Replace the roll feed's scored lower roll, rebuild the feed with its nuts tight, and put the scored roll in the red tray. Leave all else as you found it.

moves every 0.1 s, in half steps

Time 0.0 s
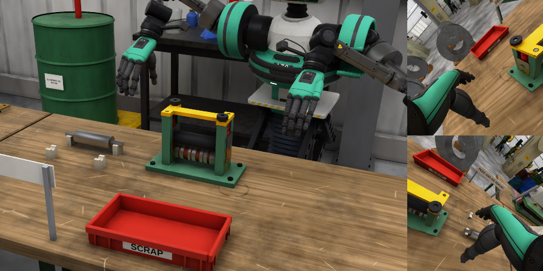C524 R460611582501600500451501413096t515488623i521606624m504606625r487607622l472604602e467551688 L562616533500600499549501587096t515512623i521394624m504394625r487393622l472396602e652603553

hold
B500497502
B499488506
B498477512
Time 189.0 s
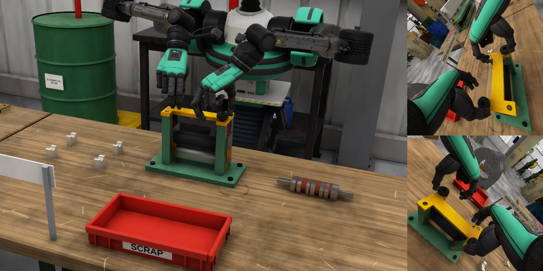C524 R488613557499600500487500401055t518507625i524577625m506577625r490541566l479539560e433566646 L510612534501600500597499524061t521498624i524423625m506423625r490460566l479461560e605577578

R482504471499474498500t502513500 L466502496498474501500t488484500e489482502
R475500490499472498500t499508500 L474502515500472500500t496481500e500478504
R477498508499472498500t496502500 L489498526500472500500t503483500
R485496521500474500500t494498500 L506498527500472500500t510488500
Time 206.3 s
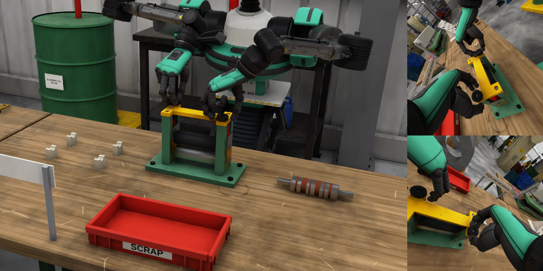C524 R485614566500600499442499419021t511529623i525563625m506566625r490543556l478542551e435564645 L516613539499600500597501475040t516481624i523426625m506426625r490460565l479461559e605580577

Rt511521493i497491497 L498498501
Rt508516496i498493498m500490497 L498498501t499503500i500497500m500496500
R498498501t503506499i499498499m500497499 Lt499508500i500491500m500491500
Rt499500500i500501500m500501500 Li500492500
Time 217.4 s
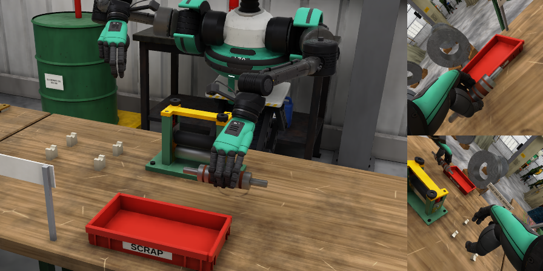C524 R445600584500600500495500400052t514513624i524580625m507580625r490540566l478539560e417576686 L516633491500600501551499586032t516475624i520427626m503430625r487432622l472414609e583584577

hold
hold
hold
hold
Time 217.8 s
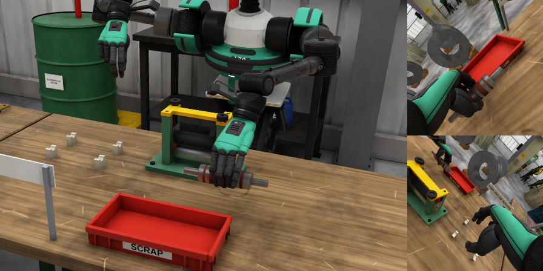C524 R445600584501600500495500400052t514513624i524580625m507580625r490540566l478539560e417575686 L516633491500600501551499586032t516475624i520427626m503430625r487432622l472414609e583584577

L502488506
L502488506
hold
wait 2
B502499500
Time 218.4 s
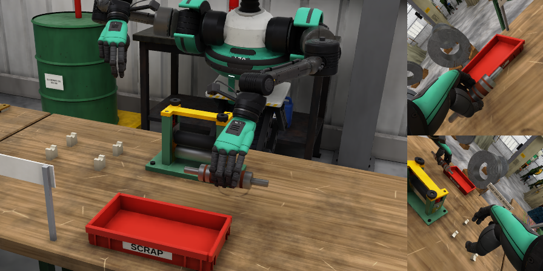C524 R445600584501600500495500400052t514513624i524580625m507580625r490540566l478539560e417575686 L516633492500600501551499586032t516475624i520427626m503430625r487432622l472414609e584584577

B507496500
B513491500
B520485500
B526481500
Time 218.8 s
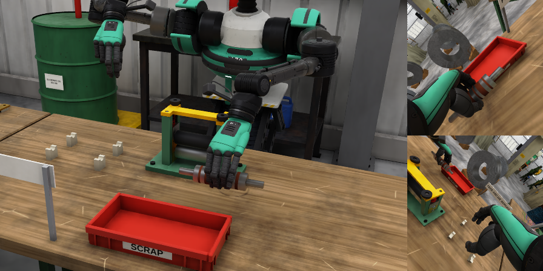C524 R441599581500600500495500400052t514513624i524580625m507580625r490540566l478539560e412575682 L512632488500600501551500586032t516475624i520427626m503430625r487433622l472414609e579584573

B531478500
B534476500
B535475501
B534475501
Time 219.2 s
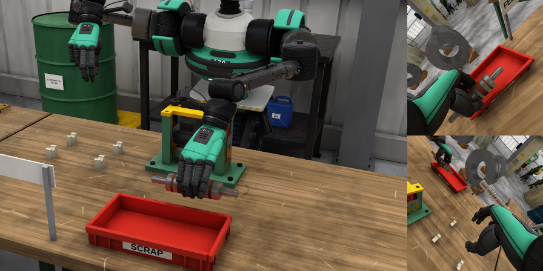C524 R426600570500600500495500400052t514513624i524580625m507580625r490540566l478539560e398575672 L497633478500600501551499586032t516475624i520427626m503430625r487432622l472414609e564584563

B531477500
B528479500
B523483500
B517487500
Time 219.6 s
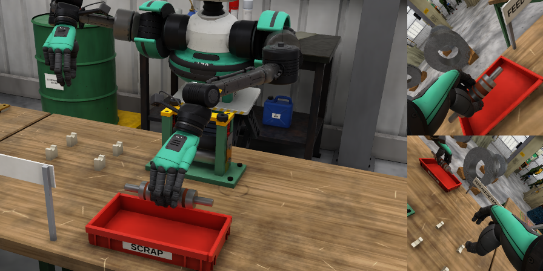C524 R413600561501600500495500400052t514513624i524580625m507580625r490540566l478539560e385575664 L484633470500600501551499586032t516475624i520427626m503430625r487432622l472414609e552584555

B510493500
hold
hold
hold
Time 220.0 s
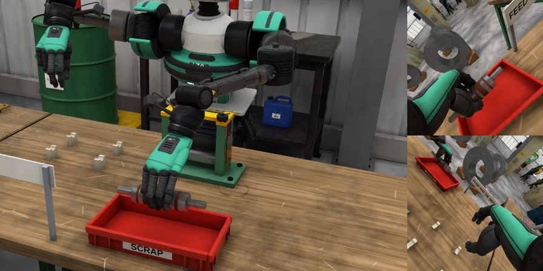C524 R411600560501600500495500400052t514513624i524580625m507580625r490540566l478539560e383575662 L482633468500600501551499586032t516475624i520427626m503430625r487432622l472414609e549584553

hold
hold
hold
hold
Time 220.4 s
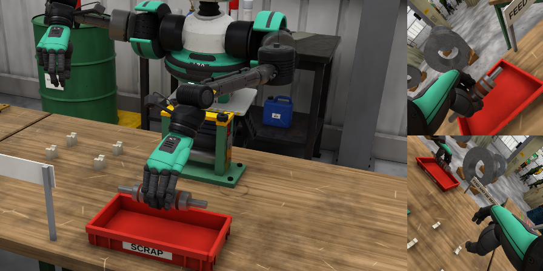C524 R411600560501600500495500400052t514513624i524580625m507580625r490540566l478539560e383575662 L482633468500600501551499586032t516475624i520427626m503430625r487432622l472414609e549584553

hold
hold
hold
hold
hold
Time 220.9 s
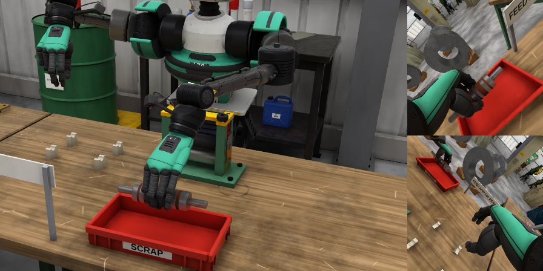C524 R411600560501600500495500400052t514513624i524580625m507580625r490540566l478539560e383575662 L482633468500600501551499586032t516475624i520427626m503430625r487432622l472414609e549584553

hold
L500492504
L498504508500502500500
L497520509
L497532509498504501500
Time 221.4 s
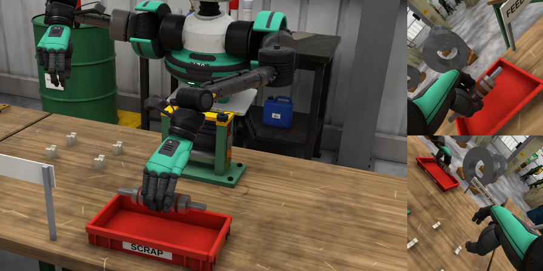C524 R411600560500600500495500400052t514513624i524580625m507580625r490540566l478539560e383575662 L481636469500600501552499586032t516475624i520427626m503430625r487432622l472414609e550585553

L497536509
L498542508
L499546506
L502538503500500500500
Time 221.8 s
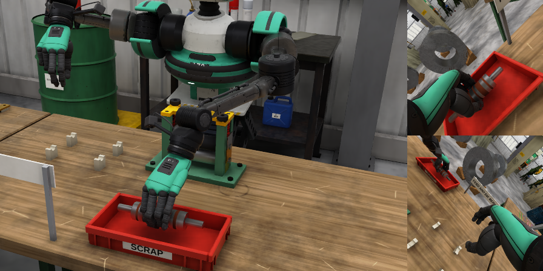C524 R411600560500600500495500400052t514513624i524580625m507580625r490540566l478539560e383575662 L481647470500600501553500585032t516475624i520427626m503430625r487432622l472414609e550591553

L501526502
L499516503
L500510504
hold
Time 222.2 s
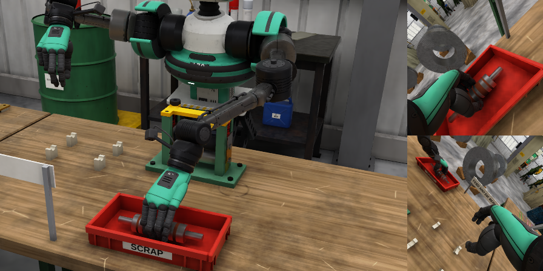C524 R411600560500600500495500400052t514513624i524580625m507580625r490540566l478539560e383575662 L481654470500600501553499585032t516475624i520427626m503430625r487433622l472414609e549594554

hold
L501494502
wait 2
L501500502t501471490i500513497m501509497r500504499
L501498502t500490498i500505499m500503499r500501500
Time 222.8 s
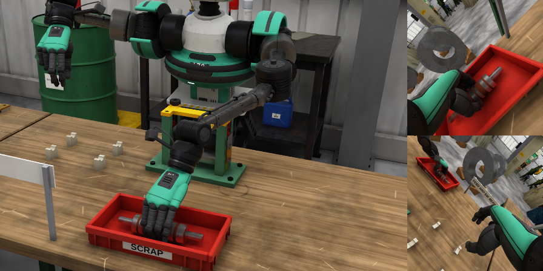C524 R411600560500600500495500400052t514513624i524580625m507580625r490540566l478539560e383575662 L481654470500600500553500585032t516475624i520427626m503430625r487433622l472414609e549595554

L501496502t500501500i500499500m500499500r500499500
L501496502t500501500i500499500m500499500r500499500l500498500
L501494502t500501500i500498500m500498500r500498500
L501490502t500501500i500498500m500498500r500497500l500497500
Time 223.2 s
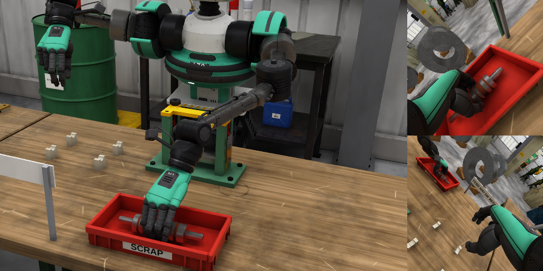C524 R411600560500600500495500400052t514513624i524580625m507580625r490540566l478539560e383575662 L481654470500600500553500585037t517478624i520425626m503428626r487431622l472412609e549594554

L501472502t499505500i500495500m500494500r500493500l500495499
L500454500t499510499i500491499m500491499r500489500l500493498e505472497
L500440500t499508500i501494500m500493500l500496499
L498432501t499504500i501499500l501500500
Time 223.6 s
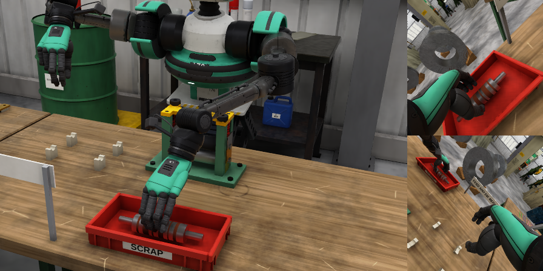C524 R411600560500600500495500400052t514513624i524580625m507580625r490540566l478539560e383576662 L481645470500600500553500585053t516486624i520417625m503420625r487421622l472405607e550590553

L498418501i501503500m501500500l501503501
L502404499l501504502
L506390501l500504501
L510382505
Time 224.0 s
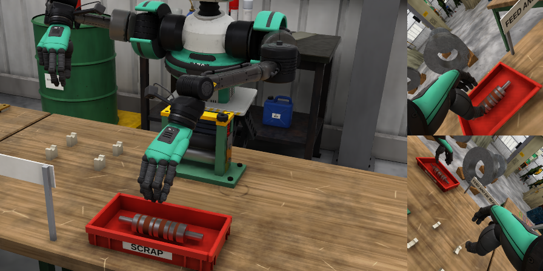C524 R411600560500600500495500400052t514513624i524580625m507580625r490540566l478539560e383576662 L481625470500600500553500585053t515487624i521419625m504420625r487419622l473410609e551581553

L536388515l499501500e537444502
L562404526l500504500
L590436537l500506500
L609464544l499501499
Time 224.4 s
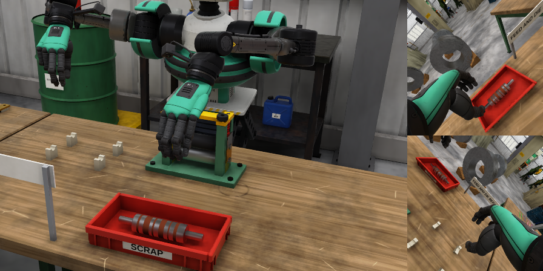C524 R411600560501600500495500400052t514513624i524580625m507580625r490540566l478539560e383575662 L493605475500600500553500585053t515487624i521419625m504420625r487419622l474420611e565572554

L619482547l499497498
L617486548l499495498e620502535
L614488548l499496498e608502542
L609490547l499496498
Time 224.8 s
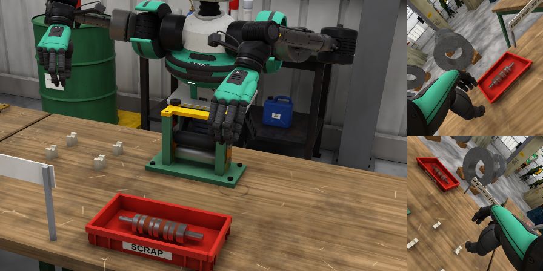C524 R411600560501600500495500400052t514513624i524580625m507580625r490540566l478539560e383575662 L518601485499600499553501585052t515487624i521419625m504420625r487419622l474421612e592572562

L587494539l499496498
L562498526l499496498
L532498513l499496498
Ll499496498
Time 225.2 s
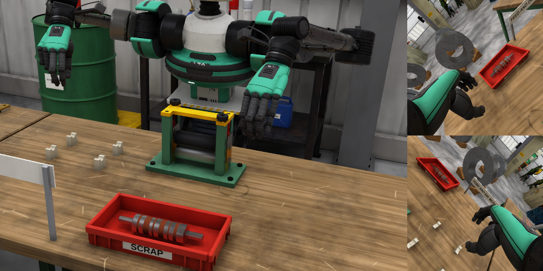C524 R411600560500600500495500400052t514513624i524580625m507580625r490540566l478539560e383575662 L532600492499600500553501585052t515487624i521419625m504420625r487419622l474420611e603575569

Ll499496498
Ll499497498
L501500502l499497498
Ll499497498
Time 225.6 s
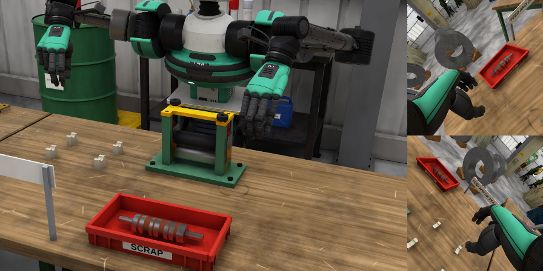C524 R411600560500600500495500400052t514513624i524580625m507580625r490540566l478539560e383575662 L532600492500600500553500585052t515487624i521419625m504420625r487419622l474420612e603575569

Ll499496498
Ll499496498
Ll499496498
Ll499496498
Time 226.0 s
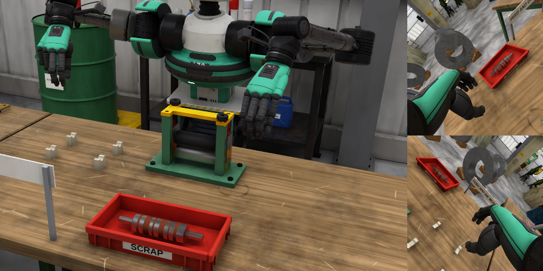C524 R411600560500600500495500400052t514513624i524580625m507580625r490540566l478539560e383575662 L532600492500600500553500585052t515487624i521419625m504420625r487419622l474420611e603575569

Ll499496498
Ll499497498
Ll499497498
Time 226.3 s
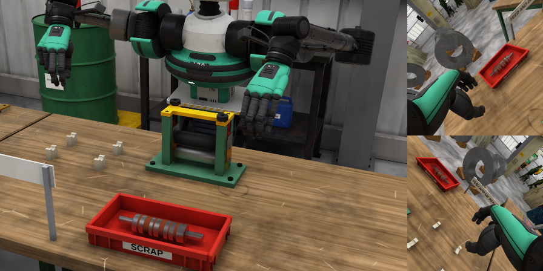C524 R411600560500600500495500400052t514513624i524580625m507580625r490540566l478539560e383575662 L532600492500600500553500585052t515487624i521419625m504420625r487419622l473420611e603575569

Ll499497498
Ll499496498
Ll499496498
Ll499496498
Ll499496498
Ll499497498
Ll499497498
Ll499497498
Ll499496498
Ll499496498
Ll499496498
Ll499496498
Ll499496498
Ll499496498
Ll499497498
Ll499497498
Ll499497498
Ll499496498
Ll499496498
Ll499496498
Ll499497498
Ll499497498
Ll499497498
Ll499496498
Ll499496498
Ll499496498
Ll499496498
Ll499496498
Ll499496498
Ll499497498
Ll499497498
Ll499497498
Ll499496498
Ll499496498
Ll499496498
Ll499496498
Ll499497498
Ll499497498
Ll499497498
Ll499496498
Ll499496498
Ll499496498
Ll499496498
Ll499496498
Ll499497498
Ll499497498
Ll499497498
Ll499496498
Ll499496498
Ll499496498
Ll499496498
Ll499497498
Ll499497498
Ll499497498
Ll499496498
Ll499496498
Ll499496498
Ll499496498
Ll499496498
Ll499497498
Ll499497498
Ll499497498
Ll499496498
Ll499496498
Ll499496498
Ll499496498
Ll499497498
Ll499497498
Ll499497498
Ll499496498
Ll499496498
Ll499496498
Ll499496498
Ll499496498
Ll499497498
Ll499497498
Ll499497498
Ll499496498
Ll499496498
Ll499496498
Ll499496498
Ll499496498
Ll499497498
Ll499497498
Ll499497498
Ll499496498
Ll499496498
Ll499496498
Ll499496498
Ll499497498
Ll499497498
Ll499497498
Ll499496498
Ll499496498
Ll499496498
Ll499496498
Ll499496498
Ll499497498
Ll499497498
Ll499497498
Ll499496498
Ll499496498
Ll499496498
Ll499496498
Ll499497498
Ll499497498
Ll499497498
Ll499496498
Ll499496498
Ll499496498
Ll499496498
Ll499496498
Ll499497498
Ll499497498
Ll499497498
Ll499496498
Ll499496498
Ll499496498
Ll499496498
Ll499497498
Ll499497498
Ll499497498
Ll499496498
Ll499496498
Ll499496498
Ll499496498
Ll499496498
Ll499497498
Ll499497498
Ll499497498
Ll499496498
Ll499496498
Ll499496498
Ll499496498
Ll499497498
Ll499497498
Ll499497498
Ll499496498
Ll499496498
Ll499496498
Ll499496498
Ll499496498
Ll499497498
done
